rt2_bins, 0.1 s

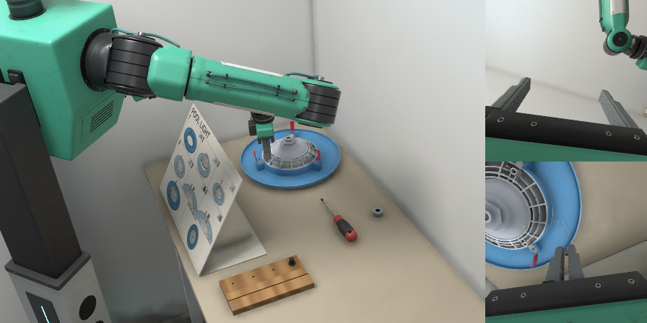R 492 -308 117, 0 -1 -100, -86 -51 1, 7. L 412 -59 407, 57 -78 27, 14 -23 -96, 110. Base. Camera -864 -1083 1202, 69 44 -58, 47 -88 -10

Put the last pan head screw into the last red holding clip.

0 142 140 127 128 129 147 254 128 128 128 128 128 128 0 128 128 128
